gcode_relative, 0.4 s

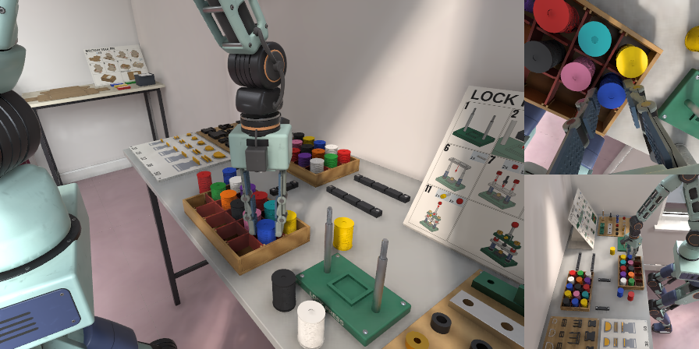R 390 3 843, 0 0 -100, 78 -62 0, 35. Base. Camera 168 -449 1184, 39 81 -43, 89 -46 -5

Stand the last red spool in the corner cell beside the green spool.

G91 G1 X0.0 Y0.0 Z0.0 A0.0 B0.0 C0.0 S48.5
